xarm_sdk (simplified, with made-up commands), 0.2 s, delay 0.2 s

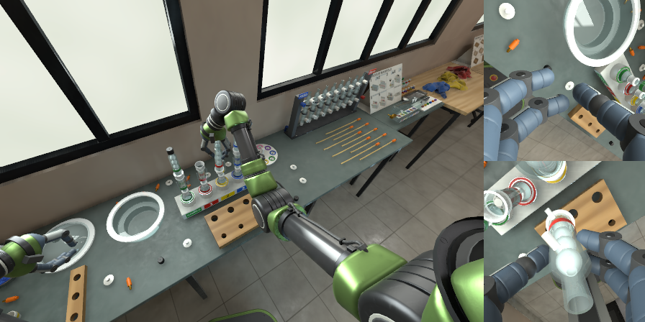R 668 -22 1129, -1 -5 -100, -17 -98 5, 21, tips 0 -19 144, 12 19 147, -12 20 147. L 389 429 1111, 37 -16 -91, 83 -38 41, 9, tips 0 16 145, 12 -17 147, -12 -2 144. Base. Camera 112 -14 1691, 66 -12 -74, -18 -98 0
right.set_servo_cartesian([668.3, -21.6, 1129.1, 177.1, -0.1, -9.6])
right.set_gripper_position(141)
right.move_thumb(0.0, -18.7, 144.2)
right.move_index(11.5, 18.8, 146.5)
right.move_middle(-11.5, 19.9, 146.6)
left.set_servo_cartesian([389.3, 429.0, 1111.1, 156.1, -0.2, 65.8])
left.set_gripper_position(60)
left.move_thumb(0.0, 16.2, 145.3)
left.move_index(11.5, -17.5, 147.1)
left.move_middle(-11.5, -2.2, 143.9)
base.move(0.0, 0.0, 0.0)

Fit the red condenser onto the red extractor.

right.set_servo_cartesian([709.0, 59.9, 1182.1, 175.1, -0.4, -8.6])
right.set_gripper_position(43)
right.move_thumb(0.0, 13.3, 125.8)
right.move_index(11.5, -9.6, 133.7)
right.move_middle(-11.5, -8.8, 133.8)
left.set_servo_cartesian([389.1, 429.8, 1110.9, 156.0, -0.2, 65.8])
left.set_gripper_position(59)
left.move_thumb(0.0, 16.3, 144.4)
left.move_index(11.5, -17.6, 147.0)
left.move_middle(-11.5, -2.6, 144.1)
base.move(0.0, 0.1, 0.0)
